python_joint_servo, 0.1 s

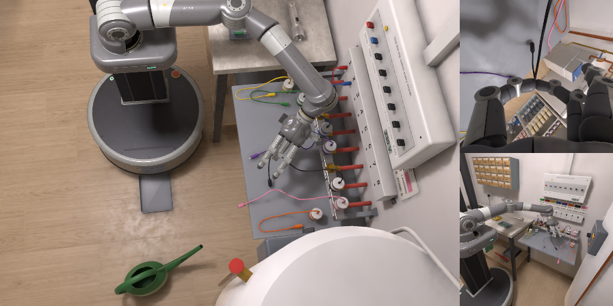R joints -93 86 -83 63 14 96 44, 507 495 126, 42 -47 -77, 66 -42 62, 0, tips 0 -13 158, 30 94 176, 0 6 160, -30 95 176. Torso joints 737. Base. Camera 955 190 1597, -30 9 -95, 11 99 6
arm.servo_j([-1.631, 1.495, -1.440, 1.094, 0.250, 1.670, 0.762])
arm.gripper.move(0.000)
arm.move_thumb(0.000, -0.013, 0.158)
arm.move_index(0.030, 0.094, 0.176)
arm.move_middle(0.000, 0.006, 0.160)
arm.move_ring(-0.030, 0.095, 0.176)
torso.move(0.737)
base.move(0.000, 0.000, 0.000)

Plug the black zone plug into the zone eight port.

arm.servo_j([-1.595, 1.520, -1.453, 1.022, 0.234, 1.772, 0.797])
arm.move_thumb(0.000, -0.007, 0.155)
arm.move_index(0.030, 0.094, 0.177)
arm.move_middle(0.000, -0.004, 0.154)
arm.move_ring(-0.030, 0.094, 0.176)
